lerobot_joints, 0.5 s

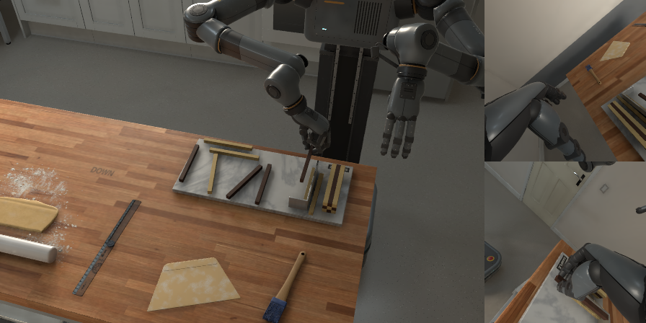R joints 60 59 -63 117 91 -57 -27, 499 -39 998, 7 -5 -100, -2 100 -5, 6, tips 17 36 124, 25 59 125, 6 58 124, -13 42 58. L joints 52 49 -31 115 47 -98 53, 605 155 1171, 0 0 -100, -100 0 0, 96, tips 17 13 122, 29 -106 123, 6 -107 125, -18 -107 121. Torso joints 717. Base. Camera 1592 79 1979, -69 -20 -69, -27 96 -2
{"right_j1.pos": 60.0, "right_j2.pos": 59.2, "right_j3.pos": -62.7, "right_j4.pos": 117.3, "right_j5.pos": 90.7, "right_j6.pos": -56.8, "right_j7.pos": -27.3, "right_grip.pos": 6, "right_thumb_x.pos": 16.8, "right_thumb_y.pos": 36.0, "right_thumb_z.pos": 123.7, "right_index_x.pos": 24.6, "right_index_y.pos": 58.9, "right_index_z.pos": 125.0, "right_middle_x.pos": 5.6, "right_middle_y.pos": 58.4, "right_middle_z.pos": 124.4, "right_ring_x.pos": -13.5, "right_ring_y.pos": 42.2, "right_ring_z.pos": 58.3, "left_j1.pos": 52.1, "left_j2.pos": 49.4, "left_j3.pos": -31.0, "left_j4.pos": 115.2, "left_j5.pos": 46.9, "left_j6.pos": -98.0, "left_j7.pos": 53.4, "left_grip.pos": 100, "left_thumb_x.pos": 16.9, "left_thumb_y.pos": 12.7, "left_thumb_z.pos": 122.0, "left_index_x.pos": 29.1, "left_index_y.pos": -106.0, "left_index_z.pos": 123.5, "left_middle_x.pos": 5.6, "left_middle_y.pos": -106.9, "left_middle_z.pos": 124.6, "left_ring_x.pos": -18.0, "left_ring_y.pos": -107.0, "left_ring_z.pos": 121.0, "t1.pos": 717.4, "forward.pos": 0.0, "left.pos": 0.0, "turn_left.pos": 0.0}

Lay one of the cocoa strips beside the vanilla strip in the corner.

{"right_j1.pos": 58.4, "right_j2.pos": 56.3, "right_j3.pos": -65.1, "right_j4.pos": 112.3, "right_j5.pos": 92.1, "right_j6.pos": -56.0, "right_j7.pos": -33.3, "right_grip.pos": 0, "right_thumb_x.pos": 17.8, "right_thumb_y.pos": 42.2, "right_thumb_z.pos": 122.5, "right_index_x.pos": 24.6, "right_index_y.pos": 56.0, "right_index_z.pos": 123.8, "right_middle_x.pos": 5.6, "right_middle_y.pos": 55.3, "right_middle_z.pos": 123.2, "right_ring_x.pos": -13.3, "right_ring_y.pos": 42.2, "right_ring_z.pos": 58.2, "left_j1.pos": 52.0, "left_j2.pos": 49.5, "left_j3.pos": -31.0, "left_j4.pos": 115.4, "left_j5.pos": 46.8, "left_j6.pos": -98.0, "left_j7.pos": 53.4, "left_grip.pos": 100, "left_thumb_x.pos": 16.9, "left_thumb_y.pos": 12.7, "left_thumb_z.pos": 122.0, "left_index_x.pos": 29.1, "left_index_y.pos": -106.0, "left_index_z.pos": 123.5, "left_middle_x.pos": 5.6, "left_middle_y.pos": -106.9, "left_middle_z.pos": 124.6, "left_ring_x.pos": -18.0, "left_ring_y.pos": -107.0, "left_ring_z.pos": 121.0, "t1.pos": 718.3, "forward.pos": 0.0, "left.pos": 0.0, "turn_left.pos": 0.0}
